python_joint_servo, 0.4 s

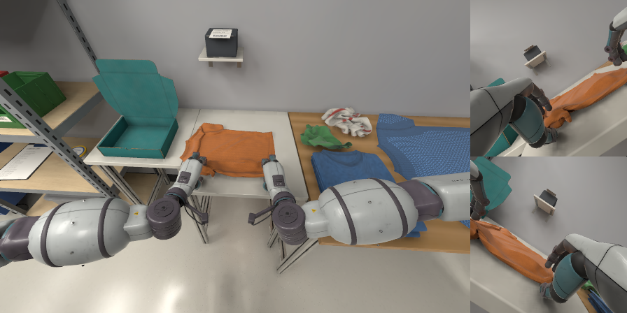R joints 98 49 -117 132 -27 -88 110, 621 -121 36, 65 0 -76, 76 1 65, 37, tips 22 30 153, 30 87 154, 6 88 154. L joints 73 58 -87 131 -32 -67 95, 629 133 38, 64 -8 -76, -75 11 -65, 42, tips 21 -28 153, 30 -89 155, 5 -90 155. Torso joints 432. Base. Head 0 48. Camera 216 0 584, 67 0 -74, 0 -100 0
right.servo_j([1.712, 0.855, -2.048, 2.299, -0.470, -1.542, 1.921])
right.gripper.move(0.037)
right.move_thumb(0.022, 0.030, 0.153)
right.move_index(0.030, 0.087, 0.154)
right.move_middle(0.006, 0.088, 0.154)
left.servo_j([1.267, 1.009, -1.517, 2.291, -0.554, -1.178, 1.656])
left.gripper.move(0.042)
left.move_thumb(0.021, -0.028, 0.153)
left.move_index(0.030, -0.089, 0.155)
left.move_middle(0.005, -0.090, 0.155)
torso.move(0.432)
base.move(0.000, 0.000, 0.000)
head.move(0.000, 0.839)

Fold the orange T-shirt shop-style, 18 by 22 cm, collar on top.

right.servo_j([1.729, 0.846, -2.043, 2.260, -0.447, -1.507, 1.932])
right.gripper.move(0.040)
right.move_thumb(0.021, 0.028, 0.153)
left.servo_j([1.280, 0.986, -1.501, 2.248, -0.529, -1.152, 1.651])
left.gripper.move(0.043)
left.move_thumb(0.021, -0.026, 0.154)
